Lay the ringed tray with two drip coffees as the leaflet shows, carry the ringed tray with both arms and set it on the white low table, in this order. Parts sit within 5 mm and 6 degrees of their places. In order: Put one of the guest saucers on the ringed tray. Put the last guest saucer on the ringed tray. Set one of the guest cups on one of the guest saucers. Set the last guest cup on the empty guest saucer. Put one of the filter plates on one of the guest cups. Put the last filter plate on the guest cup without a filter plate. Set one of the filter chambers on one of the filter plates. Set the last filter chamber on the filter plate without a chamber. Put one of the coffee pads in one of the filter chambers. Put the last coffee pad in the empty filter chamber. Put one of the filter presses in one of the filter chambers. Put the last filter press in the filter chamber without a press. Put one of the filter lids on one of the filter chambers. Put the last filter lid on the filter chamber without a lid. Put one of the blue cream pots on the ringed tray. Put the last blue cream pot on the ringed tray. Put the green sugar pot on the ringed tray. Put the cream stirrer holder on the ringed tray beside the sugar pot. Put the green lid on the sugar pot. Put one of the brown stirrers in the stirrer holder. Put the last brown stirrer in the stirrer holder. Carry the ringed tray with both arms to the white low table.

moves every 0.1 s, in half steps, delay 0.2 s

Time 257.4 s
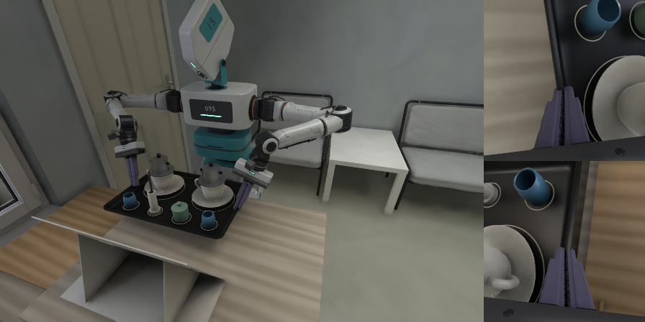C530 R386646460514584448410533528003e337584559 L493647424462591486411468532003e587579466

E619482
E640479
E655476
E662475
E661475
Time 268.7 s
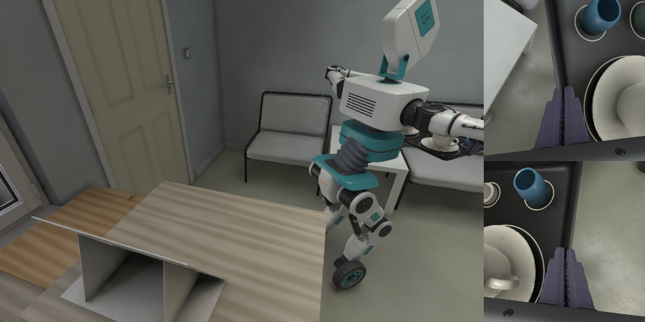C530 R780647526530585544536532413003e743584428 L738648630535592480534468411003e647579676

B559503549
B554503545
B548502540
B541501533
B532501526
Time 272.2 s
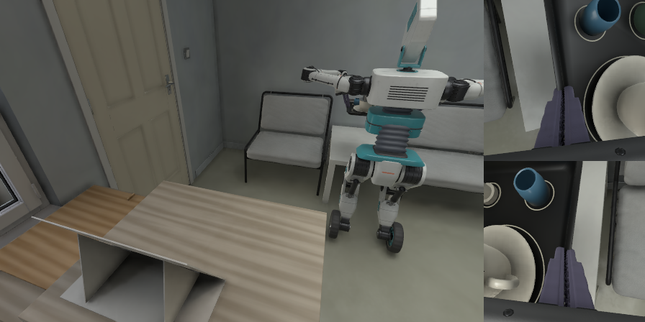C530 R804651676485586549589533469003e852585580 L698652713538592510589467468003e607580671

R497560535492500503500 L492560532492498501500
R497566529495498504500 L493566528494498500500
R499572522495500504500e489522542 L495572521494498500500e507514508
R500578511e489526534 L495578510
R501582502500500500500e490534520 L498580505
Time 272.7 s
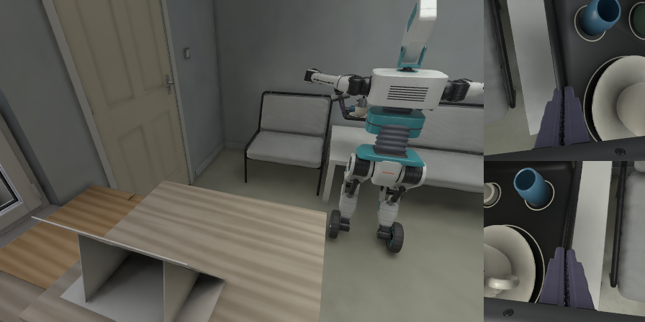C530 R803669686482589542589533467003e849590595 L696670722535593502590467472003e615586678

R501586497e490536519 L498584501
R501588497e488536521 L497586499
R501586497e486536522 L497586499
R501584496 L497584499
R501582496 L497580499
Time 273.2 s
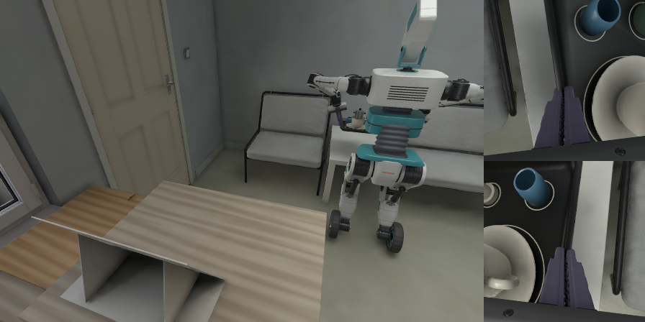C530 R803694688482590541589533467003e846600602 L696695723535594501590467472003e622596682

R501578496 L497578499
R501572496502500499500 L498572501502498499500
R501566496504500501500 L497566499504498499500
R501558496506500500500 L497556499507500495500
R501552496508500497500 L497550499507500495500
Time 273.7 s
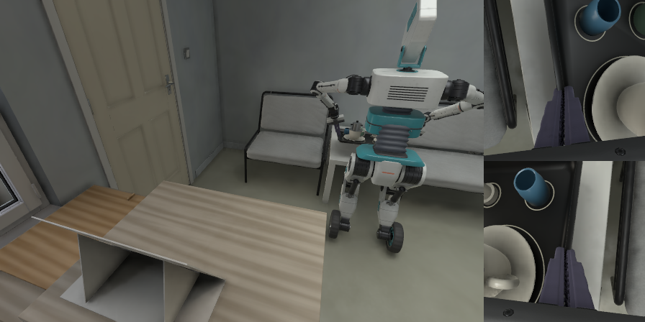C530 R803718688482589541589533467003e840612607 L696719723535594502590467472003e630609683

R501544496508500497500 L498544501508498497500
R501538496506500500500 L497538499508498497500
R501528497506500500500 L497528499505498496500
R501522497 L496520501505500496500
R501514497504500499500 L498512501
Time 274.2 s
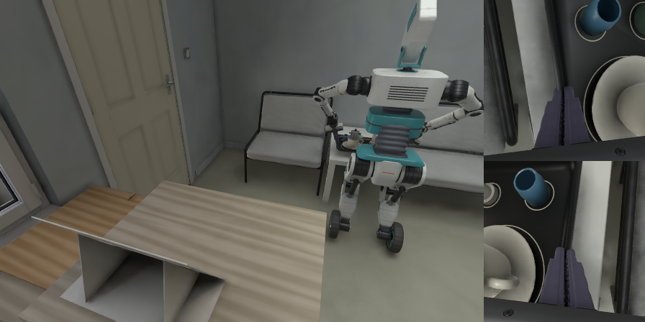C530 R803732687484587547589533469003e836622606 L696734723536593508590467470003e633618681

R501510496 L498508501
R501508497 L498506501
R501508497 L497508499
R501508497 L497506499
R501506497 L497504499
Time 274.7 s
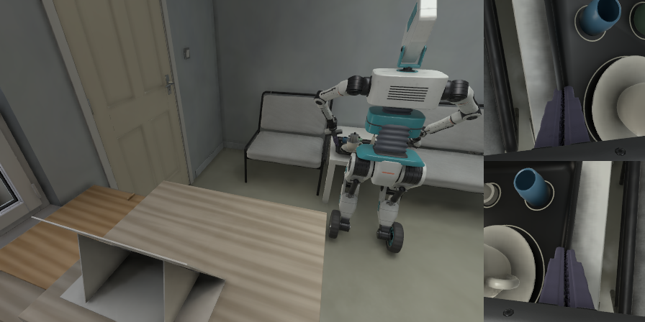C530 R803738687485586548590533470003e833626606 L696739723537592509589467469003e636622679

R501504497 L498502501
R503502497 L498500501
L498496501
R501496497 L497494499501498497500
hold
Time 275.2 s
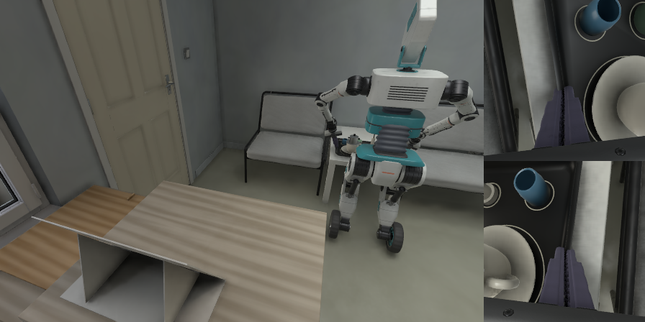C530 R803741687485586548589533470003e832627607 L696742723537592509589467469003e637624679

R501494497501500502500 L498492501
hold
hold
R501496497 L498494501
R501498497 L498496501
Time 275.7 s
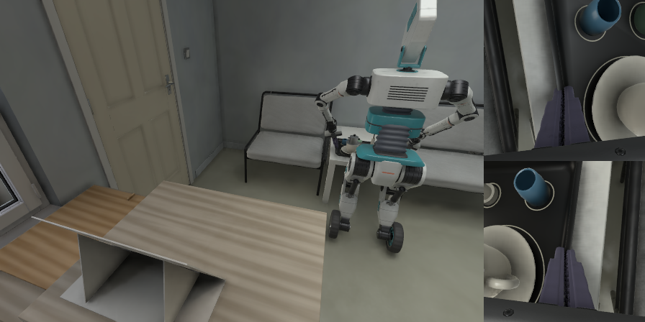C530 R803741687484586548590533470003e832627607 L696742723537592509589467470003e637624679

R501500496 L498498501
R502500495 L498498501
L498500501
hold
hold
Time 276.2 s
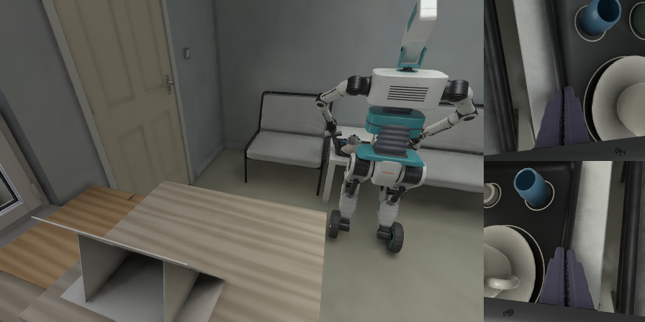C530 R803741688484586548589533470003e831627608 L696742723537592509589467470003e637625678

R501502496 L498502501
R501506496 L498504501
R501508496 L498506501
R501510496 L500508500
hold
hold
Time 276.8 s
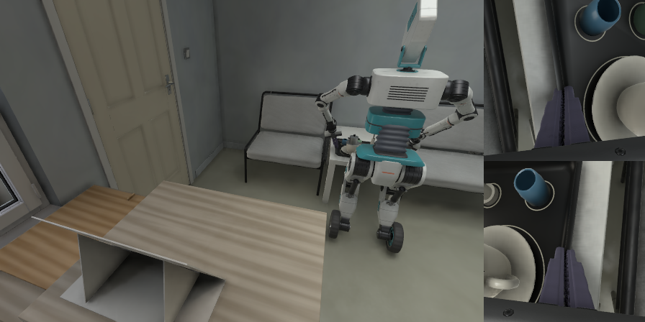C530 R803741688484586548589533470003e831627608 L696742723538592509589467470003e637625678

R501514497500500500517 L500514500500500500517
L500512500
R501512497
L501508497
R497502499
R499498496 L499500496
